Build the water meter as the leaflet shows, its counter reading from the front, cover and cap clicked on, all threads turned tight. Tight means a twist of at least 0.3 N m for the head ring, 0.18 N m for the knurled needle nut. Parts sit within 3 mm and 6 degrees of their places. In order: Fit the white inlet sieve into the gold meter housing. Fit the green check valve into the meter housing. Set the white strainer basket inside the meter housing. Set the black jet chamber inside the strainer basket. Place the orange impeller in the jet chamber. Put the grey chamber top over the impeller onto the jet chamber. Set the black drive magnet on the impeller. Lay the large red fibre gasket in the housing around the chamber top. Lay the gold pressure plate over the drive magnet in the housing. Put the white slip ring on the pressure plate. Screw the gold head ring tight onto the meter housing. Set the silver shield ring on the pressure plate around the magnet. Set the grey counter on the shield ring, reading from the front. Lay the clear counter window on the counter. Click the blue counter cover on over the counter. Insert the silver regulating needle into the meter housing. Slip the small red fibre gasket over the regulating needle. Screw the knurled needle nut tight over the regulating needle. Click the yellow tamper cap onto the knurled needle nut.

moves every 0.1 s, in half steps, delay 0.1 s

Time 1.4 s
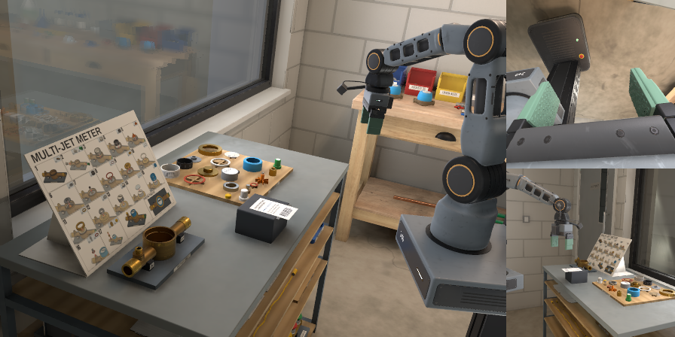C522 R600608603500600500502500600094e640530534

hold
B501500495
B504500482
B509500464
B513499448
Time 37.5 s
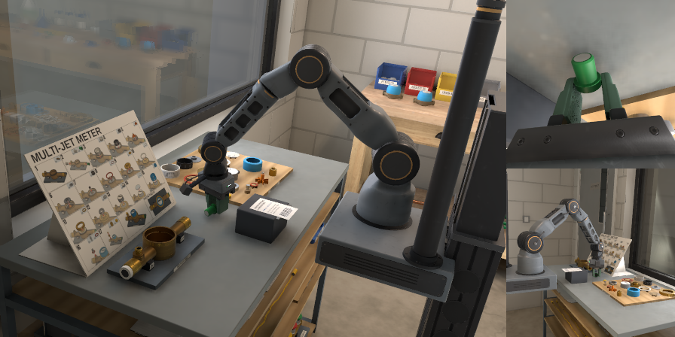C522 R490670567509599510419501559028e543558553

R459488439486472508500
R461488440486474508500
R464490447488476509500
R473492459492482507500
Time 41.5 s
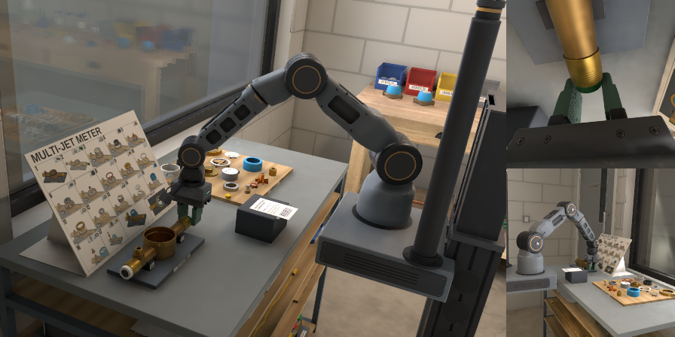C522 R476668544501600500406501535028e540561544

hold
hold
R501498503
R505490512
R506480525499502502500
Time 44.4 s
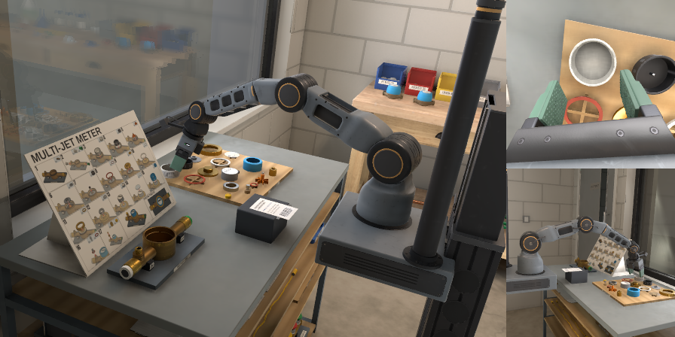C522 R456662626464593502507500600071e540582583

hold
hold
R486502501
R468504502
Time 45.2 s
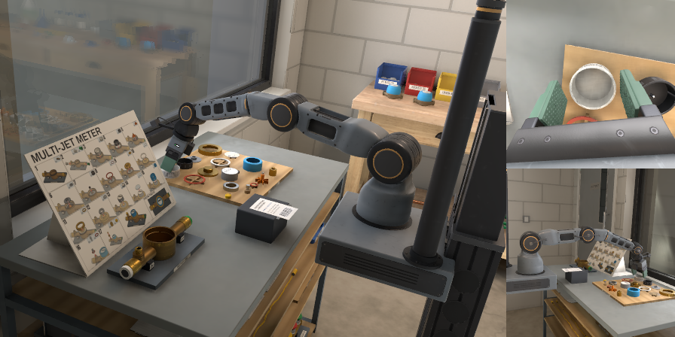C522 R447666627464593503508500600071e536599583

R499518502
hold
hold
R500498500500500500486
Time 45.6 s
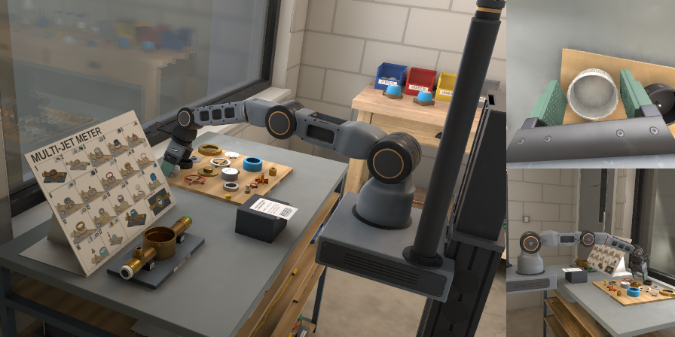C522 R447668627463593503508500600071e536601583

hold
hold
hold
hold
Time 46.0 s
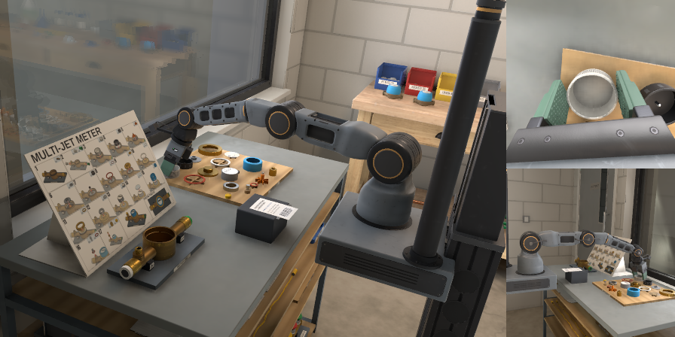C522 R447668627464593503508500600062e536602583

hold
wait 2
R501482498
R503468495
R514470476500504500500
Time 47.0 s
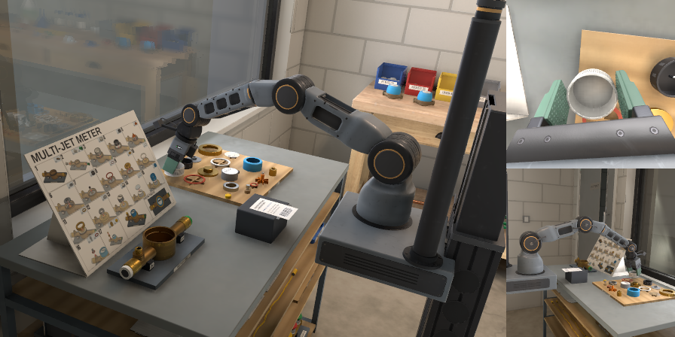C522 R455662613464593508518499598062e539577577

R559506402498520499500
R558506400499520497500
R552508398499522497500
R544508396500522500500
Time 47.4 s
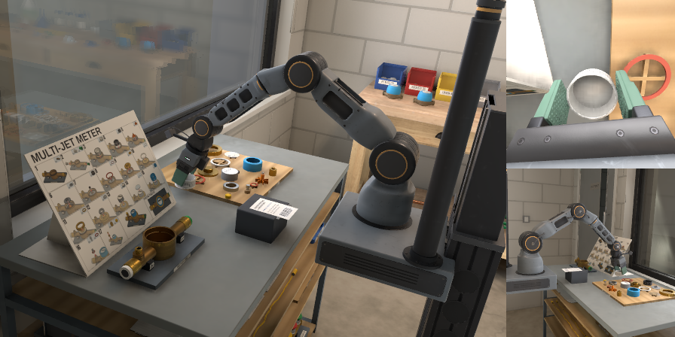C522 R466663591466593513533499594062e544561565

R533508392500522500500
R524506391500520500500
R516506396500520500500
R512508403500520500500
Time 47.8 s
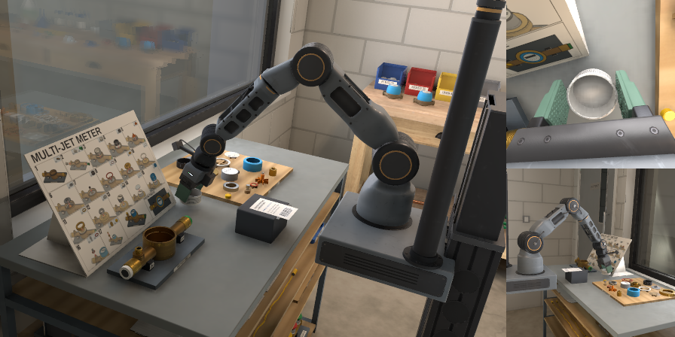C522 R471664571467593518545499589062e545556553

R508516431500514500500
R504526461499508502500
R504530486
R502528497
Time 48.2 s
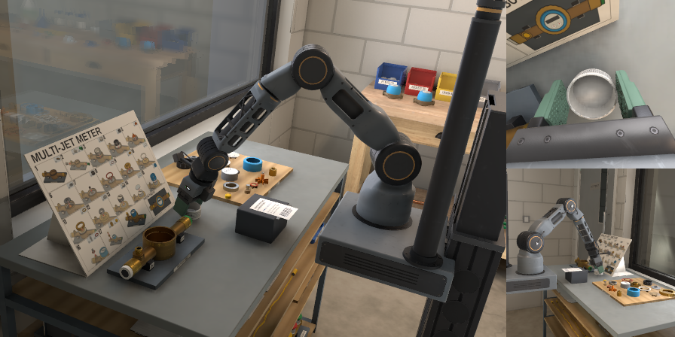C522 R472670561468593520551499586062e543557547

R500518500
hold
hold
R499502502500500500510
R499502502500500500506
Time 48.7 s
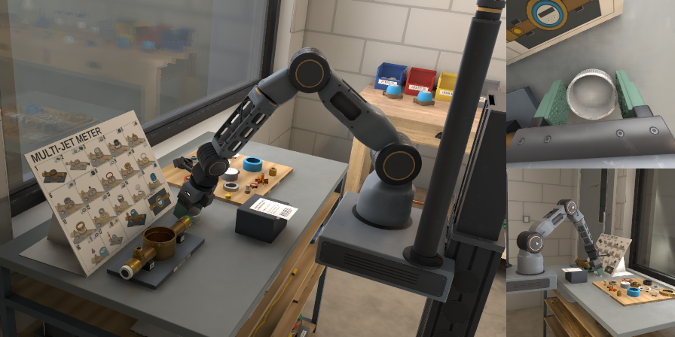C522 R472671561468593520551500586062e542559547

hold
hold
R500498500
R500486500
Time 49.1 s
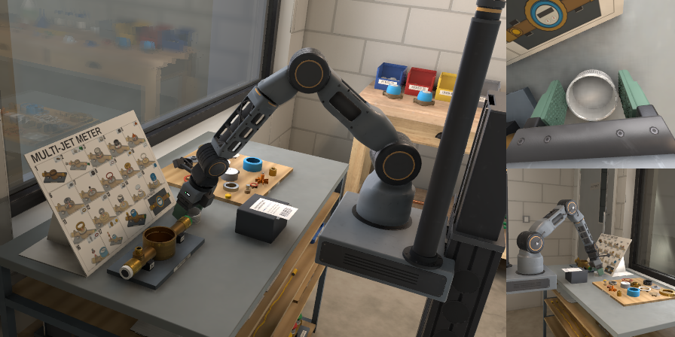C522 R472671561468593520551500586068e542559547

R500472500499500497500
R505472499496498491500
R512480495492496482500
R515490495487494474500
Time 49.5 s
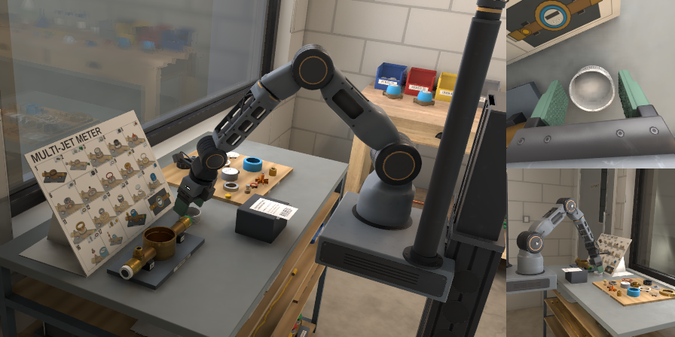C522 R473666561474595517550498587068e544556548

R514496492485492470460
R514500492483490469460
R512502491484490472460
R510502494487492479460
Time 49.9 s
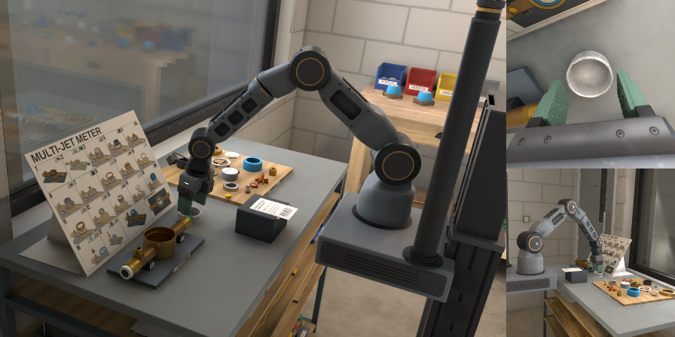C522 R476666559494600504544499590056e542559550

R506500497492496486460
R504500498497498494466
hold
hold
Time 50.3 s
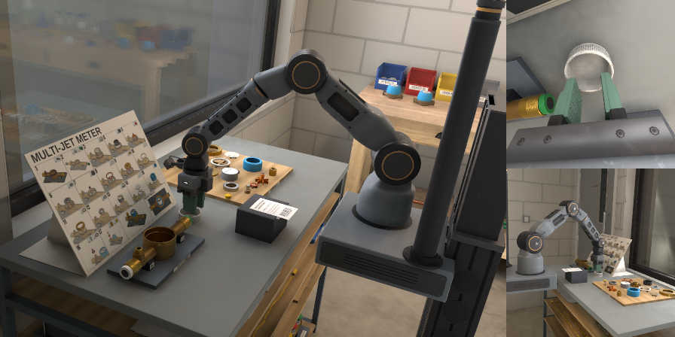C522 R477666558500600501542499591020e541560550

hold
hold
hold
R491510504
R482520508
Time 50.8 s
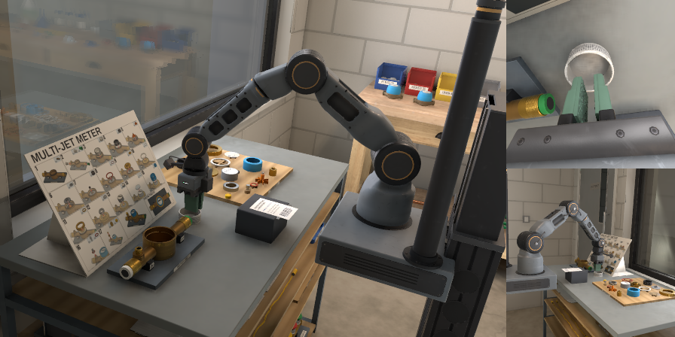C522 R477666558500600501542499591013e540561551

R484528507
R494530503500500500514
R500520500
R500506500
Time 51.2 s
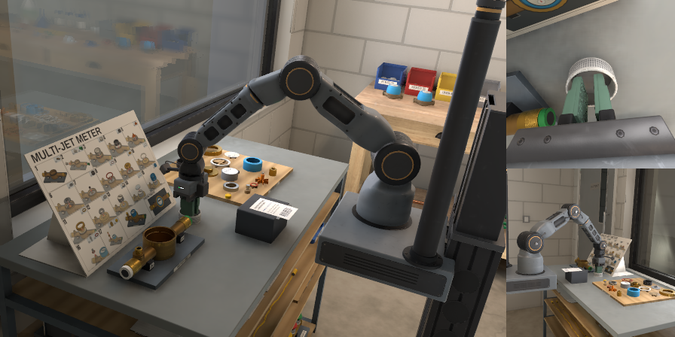C522 R474672559500600501542499591013e537565551

hold
hold
hold
R500500500
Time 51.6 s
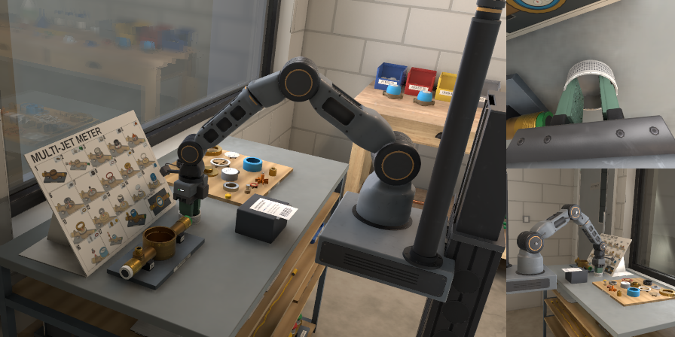C522 R474672559500600501542499591024e537565551

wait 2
R500486500
R500468500
R499440495
R496422486500498500500
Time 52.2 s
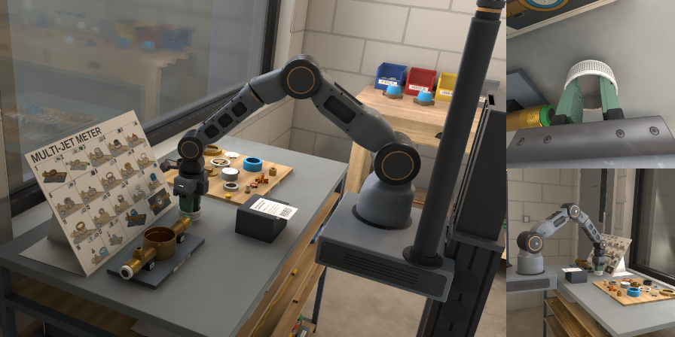C522 R474665559500600501542499591024e540562551

R492430465500488500500
R486454441500476500500
R482478420498468499500
R479490409498464499500
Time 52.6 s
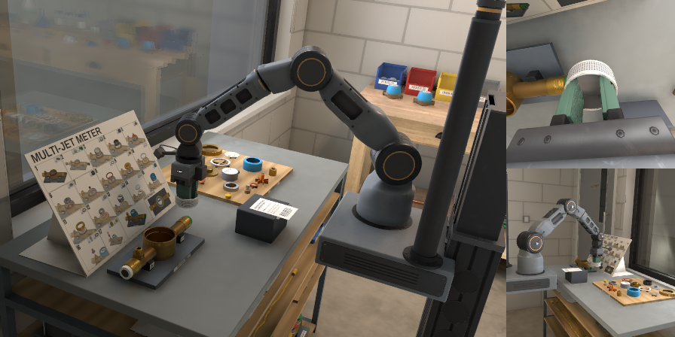C522 R471654545500600500524500597024e542558545

R478494406500464500500
R477496404500464500500
R477496404500464500500
R478496406500466500500
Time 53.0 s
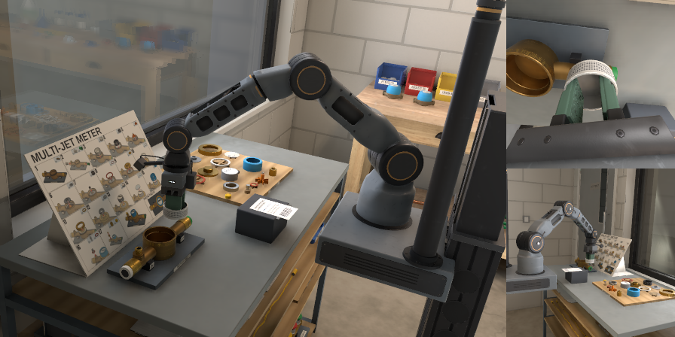C522 R466653525500600501498499600024e540562536

R479494409500466500500
R481496417500468500500
R488504442499476502500
R495510469497484501500
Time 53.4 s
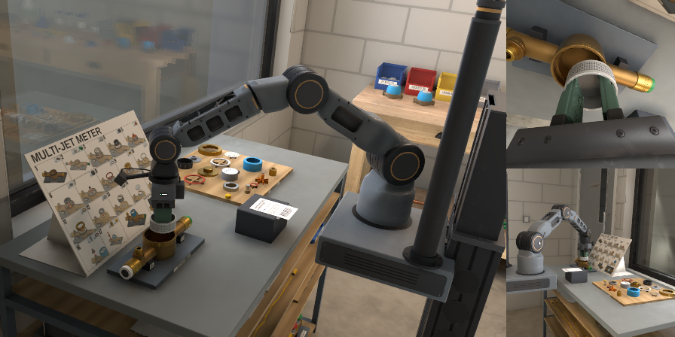C522 R462653511500600501479499598024e538567528

R497506489
R499502497500498500500
R500500500
hold
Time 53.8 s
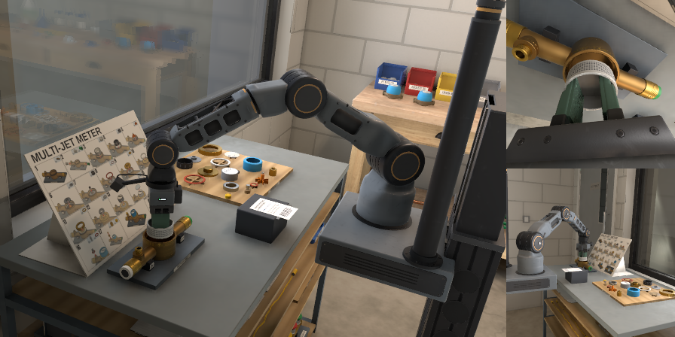C522 R462654509500600501475499597024e537568527

hold
hold
hold
R499500502
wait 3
R500502500
R500506500
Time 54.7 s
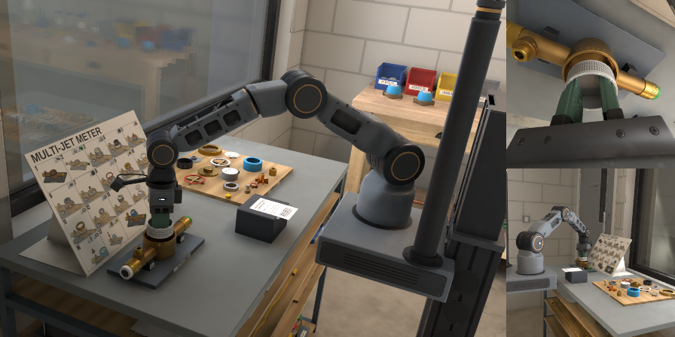C522 R462654509500600501476499597024e537569527

R500510500
R500510500
R500510500
R500512500
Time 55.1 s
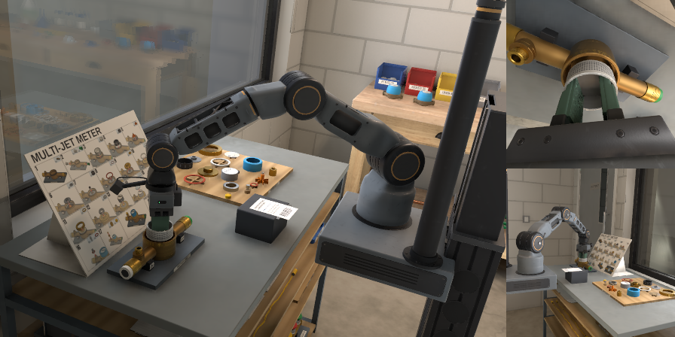C522 R462657509500600501476499597024e536570527

R500512500
R500512500
R500510500
R500510500
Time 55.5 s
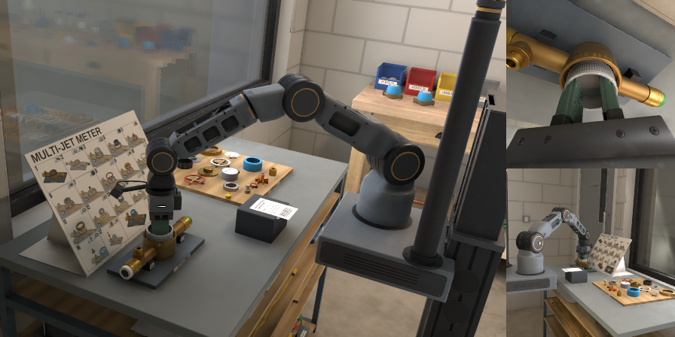C522 R462659509500600501476499597024e536571527

R500510500
R502512501
R500512500
R500512500
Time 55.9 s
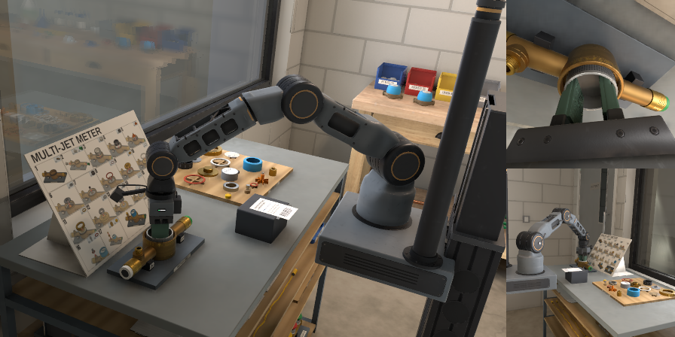C522 R462662509500600501476499597024e535572527

R500510500
R502510501
R500512500
R500512500
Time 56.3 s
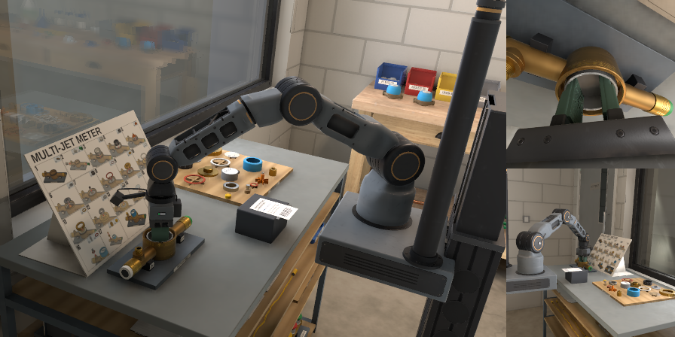C522 R462664509500600501476499597024e535573526

R500510500
R500506500
hold
hold
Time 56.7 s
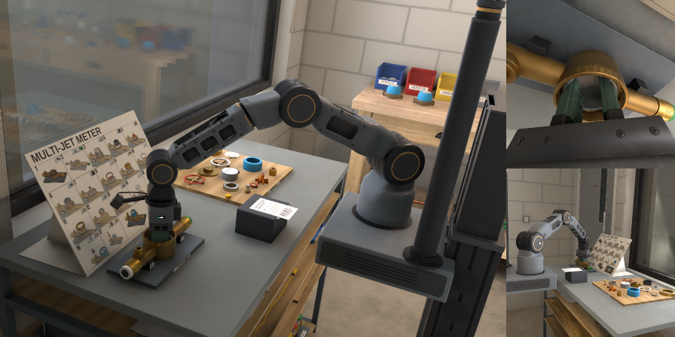C522 R462666509500600501476499597024e534574526

R500500500500500500493
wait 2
R502500501500500500504
hold
R499488502
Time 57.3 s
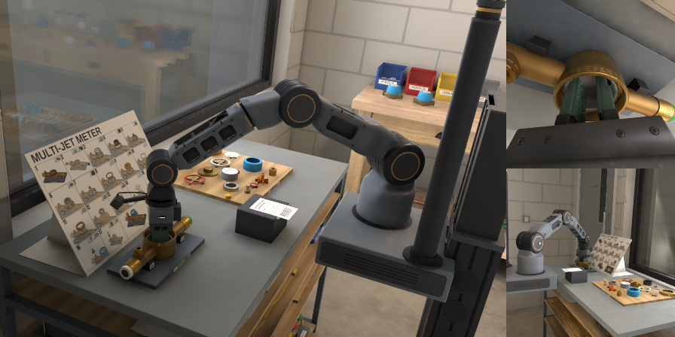C522 R462666509500600501476499597017e534574526

R499472502
R502450513500502500500
R504430528502504501500
R508442558502510504500
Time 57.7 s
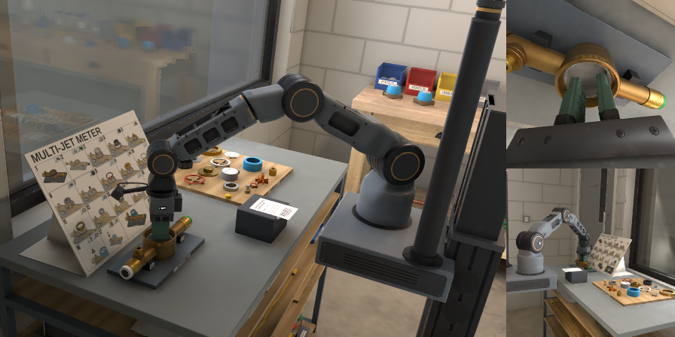C522 R462656512500600501477499597018e537568528

R513476589505518507540
R514502608506520510540
R514508610506520510538
R515510609504520509500
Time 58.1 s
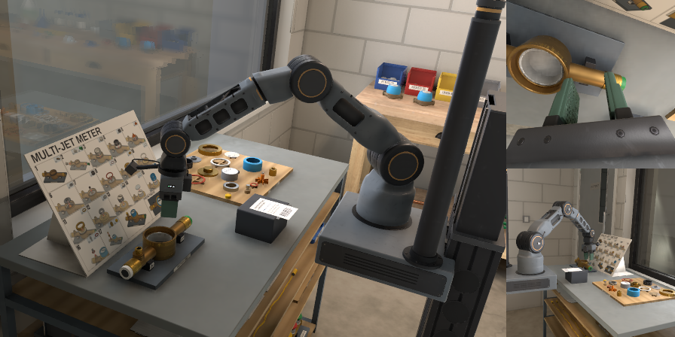C522 R465654533493600505490494599045e541560537

R515510609504520509500
R514510610504520509500
R515510609506520510500
R511508608506520510500
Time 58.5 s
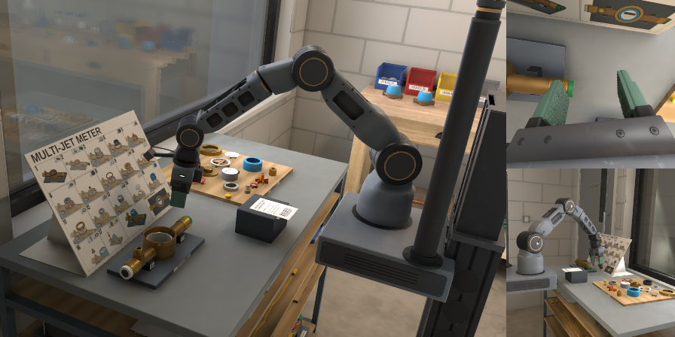C522 R469656556487599509506492599065e544556547

R508508609504520509500
R505510611503520511500
R501510609503520511500
R495510608503520511500
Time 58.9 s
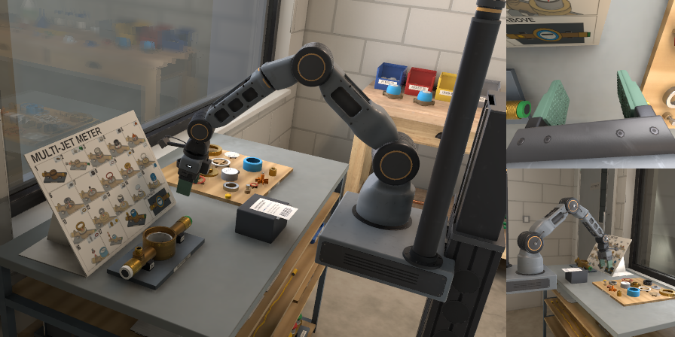C522 R470658579481597513521491597065e545557557

R490508608503518511500
R489508610503518511500
R487508610502520513500
R485510609502520513500
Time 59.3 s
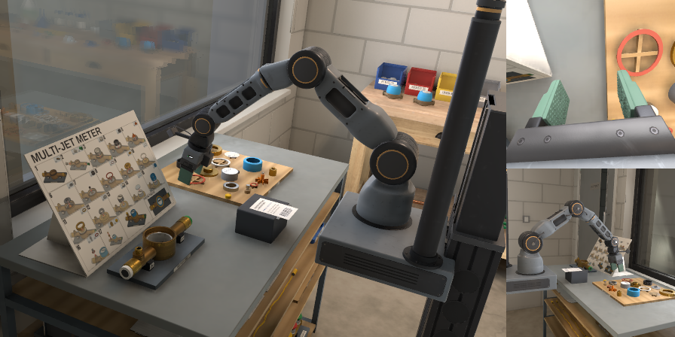C522 R467660606475595518537492592065e544562567

R482508610502518513500
R483508608502518513500
R483508608501518514500
R484508607499518513500
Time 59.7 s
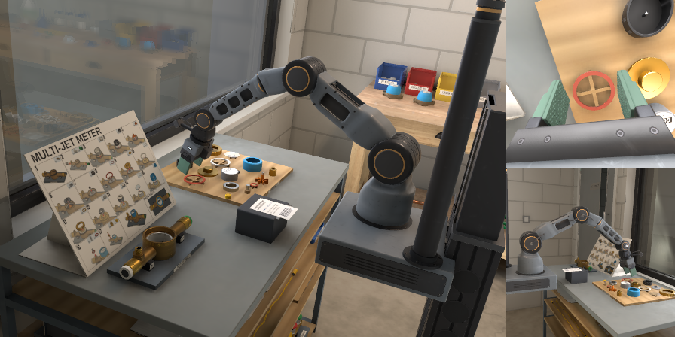C522 R464662626470593522548495587065e543571578

R484508604499518513500
R487506582501514510500
R491504555500510507500
R496500528
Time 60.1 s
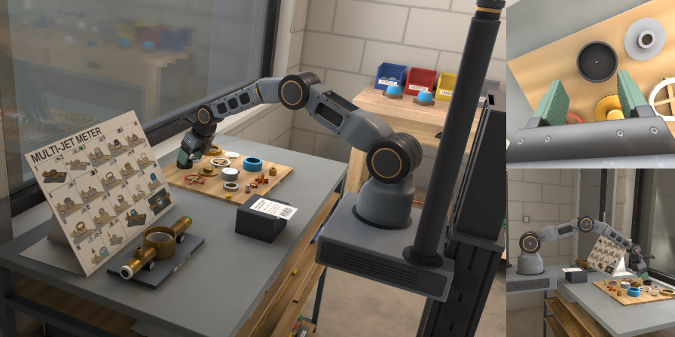C522 R462663644465590525558499582065e542582586

R497500510501502503500
hold
hold
hold
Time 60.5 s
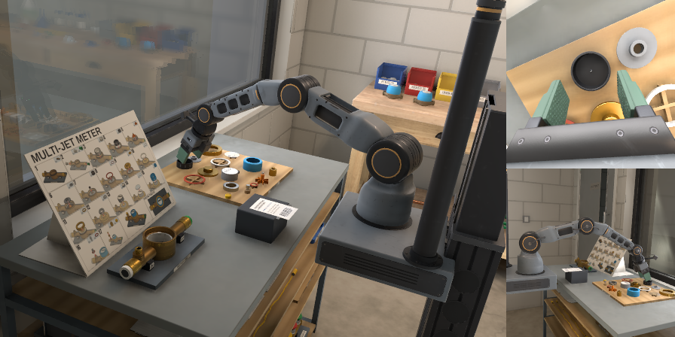C522 R462663645465590526558500581065e542583587

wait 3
R501500498
hold
hold
R492502507
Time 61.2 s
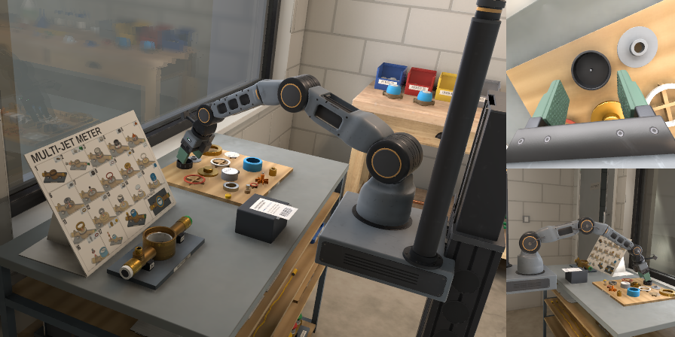C522 R462663645465590526558500581065e542583587

R480504514
R472510521
R471514522
R480520514
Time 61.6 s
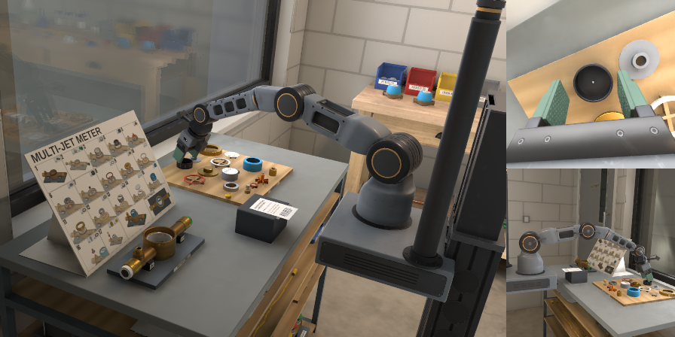C522 R457665649465590526558500581065e540594588

R493522505
hold
R500504500
hold
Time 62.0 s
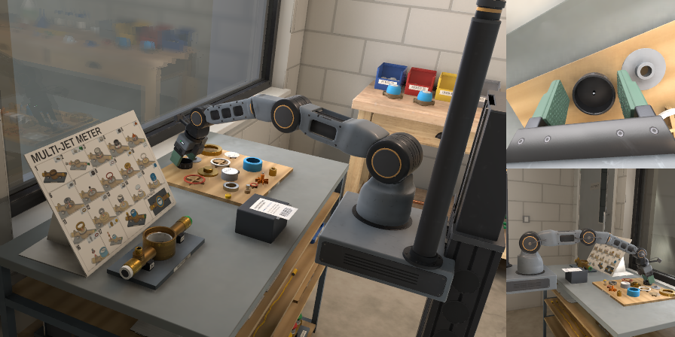C522 R456668649465590526558500581065e540598589

R500500500500500500486
hold
hold
hold
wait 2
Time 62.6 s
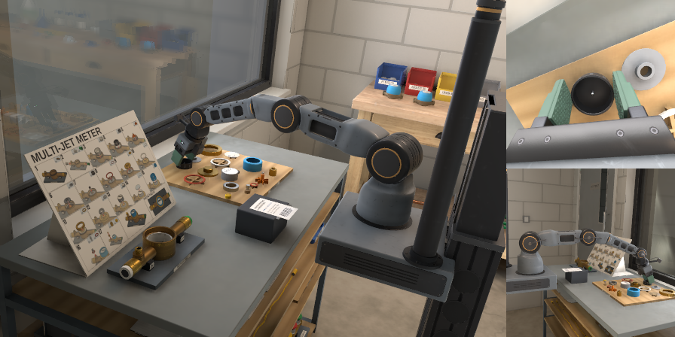C522 R456668649465590526558500581055e540599589

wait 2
R501484498
R502468492
R506468462
R513480426
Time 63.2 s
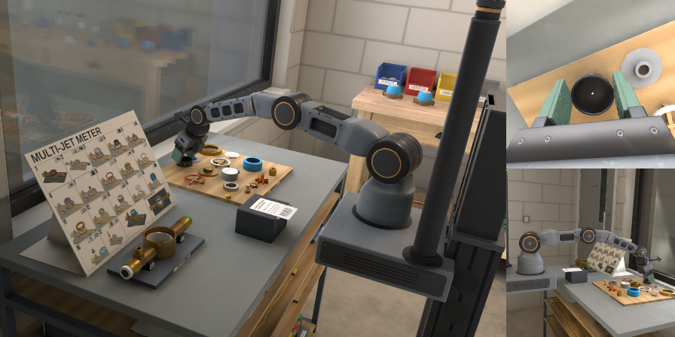C522 R456663646464590526558500581055e540591587

R519490400501502498500
R521498392
R522504390498504499500
R522506390
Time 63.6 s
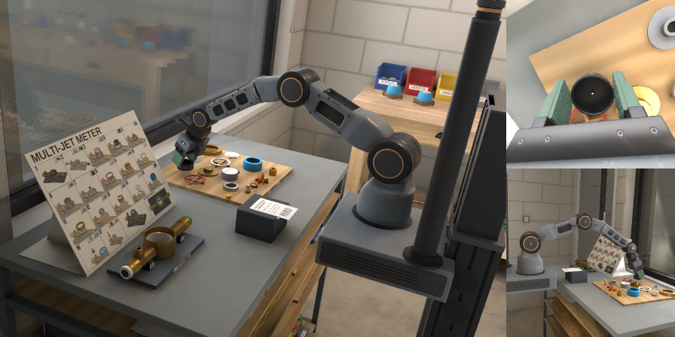C522 R460662627465590527559499581055e541572576

R522506390498502499500
R521506389500502500500
R521506389500504500500
R521504389
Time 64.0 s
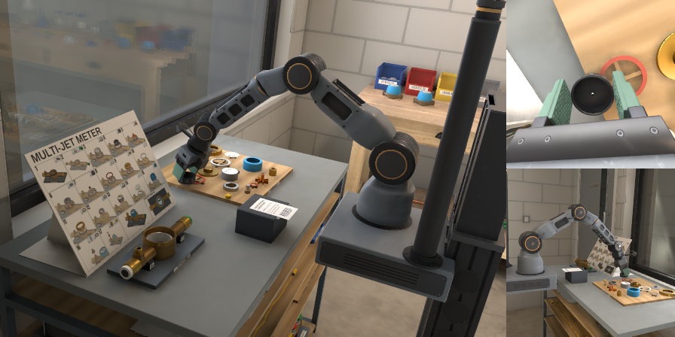C522 R464663600465590527561500579055e543562565

R522504390498502499500
R521504392498504499500
R519506395
R518506406500502500500
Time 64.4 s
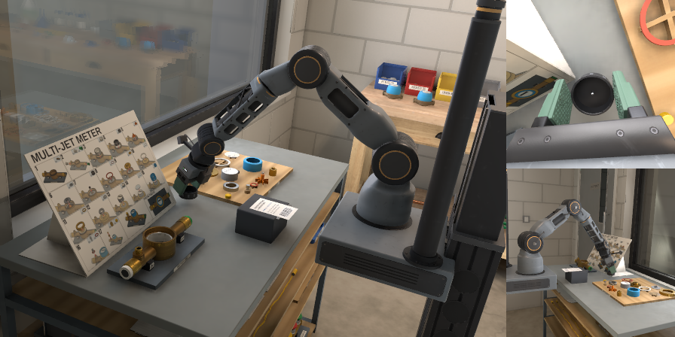C522 R468664580466590528562500578055e544557553

R513514434500502500500
R508524463
R504532486
R500528496
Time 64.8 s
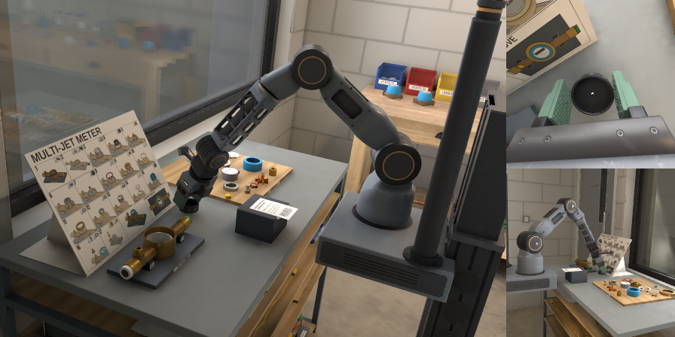C522 R470667567466590528563500578055e542558548

R500518500
hold
hold
hold
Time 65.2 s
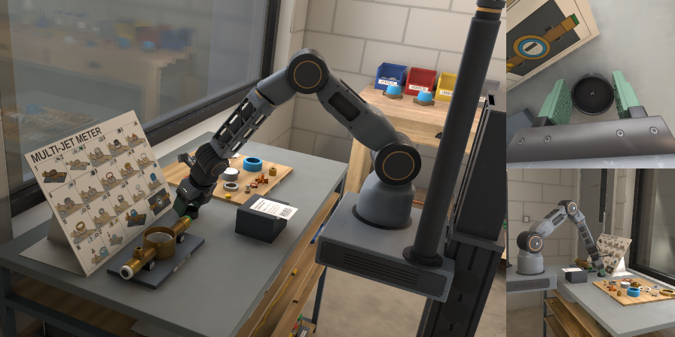C522 R471671567466590528563500578055e541559549

R500500500500500500510
R500500500500500500506
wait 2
R500498500
R501490498499500497500
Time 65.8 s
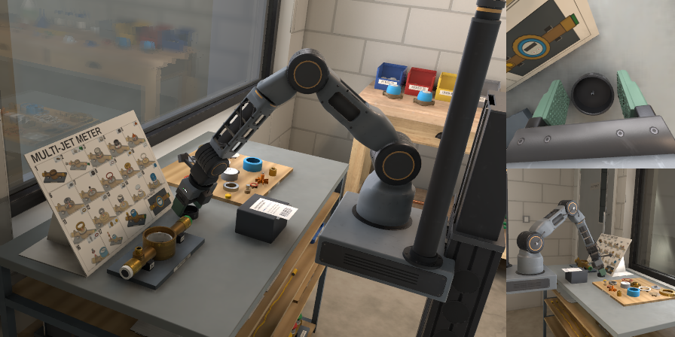C522 R471671567466590528563500578062e541559549

R503480499498500496500
R505482499493498489500
R508492498485494478460
R507500495479492472460
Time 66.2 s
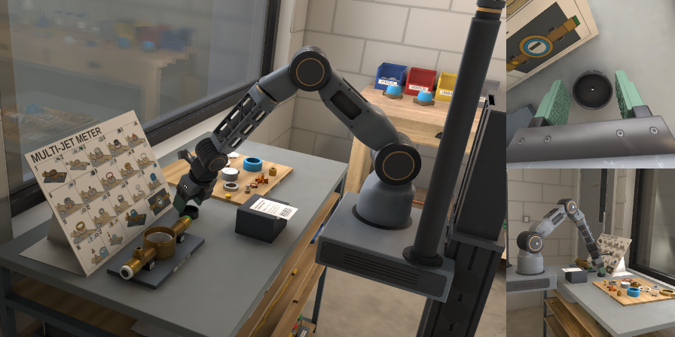C522 R472667567474594522562498579052e543558550

R507502492479492469460
R508500491478490471465
R508500491477490473500
R507500495483494478500
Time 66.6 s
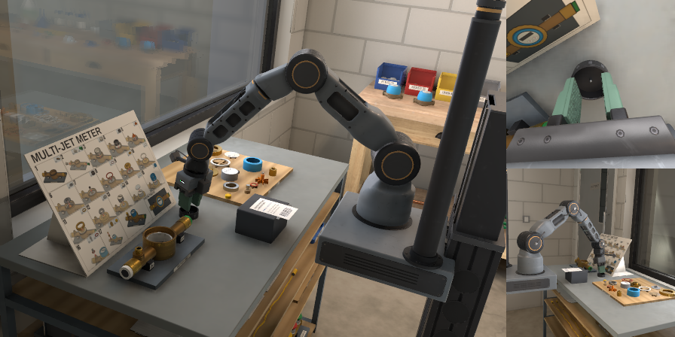C522 R473668566491599508557499582021e540562553

R505498496489496487500
R502498497494498494500
hold
hold
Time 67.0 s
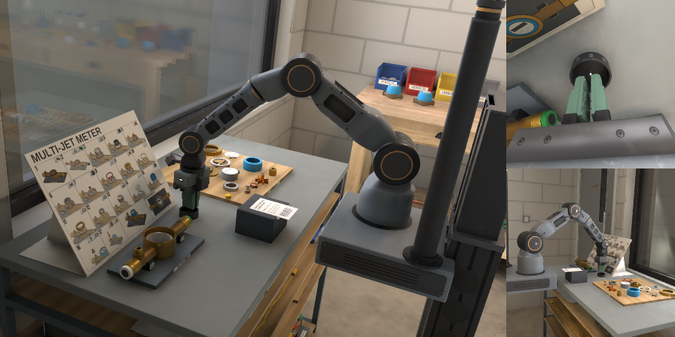C522 R474667565500600500555500584006e539563554

hold
hold
R496510502
R493520505
R494526503
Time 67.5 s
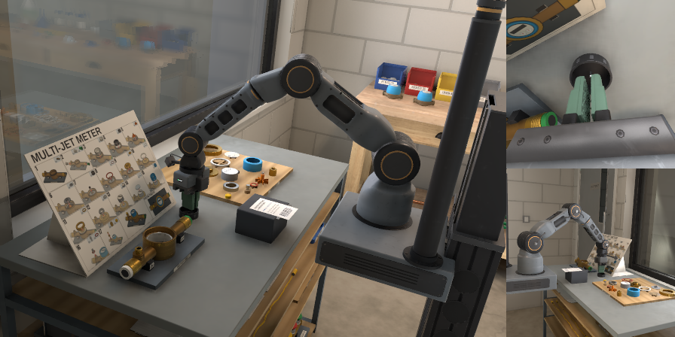C522 R473669565500600500555500584006e538565554

R497522501501500498510
R500514500
R500504500500500500500
hold
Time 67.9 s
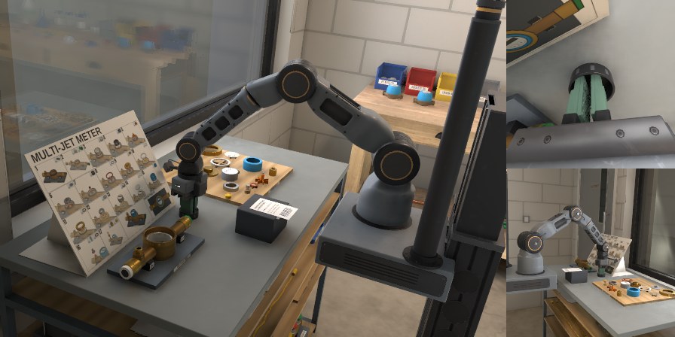C522 R473673565501600500555499584006e537567554

hold
hold
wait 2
R499484502
R498466499
